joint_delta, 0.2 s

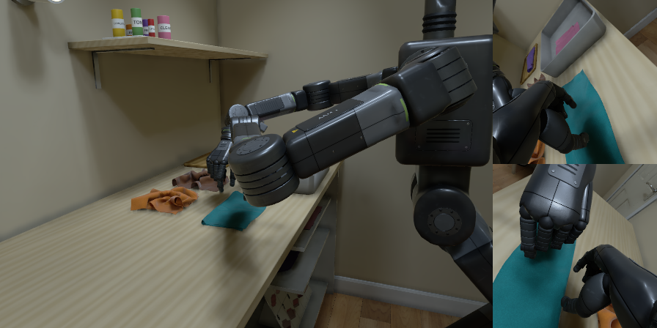R joints 83 22 -95 67 115 -53 -51, 543 -27 867, -2 1 -100, 10 100 0, 31, tips 15 15 124, 15 79 125, 7 44 74, -10 40 66, -21 39 59. L joints 63 33 -73 104 69 -57 -20, 451 19 869, 17 2 -99, -15 99 0, 31, tips 15 -15 124, 15 -78 125, 7 -43 74, -10 -40 66, -21 -39 59. Torso joints 295. Base. Camera 84 926 1191, 37 -90 -24, -93 -38 -2

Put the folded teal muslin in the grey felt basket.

R489462515460507469442501t500500500i500500500m500500500r500500500l500500500 L500474490489512503454499t500500500i500500500m500499500l500500499 B500500500
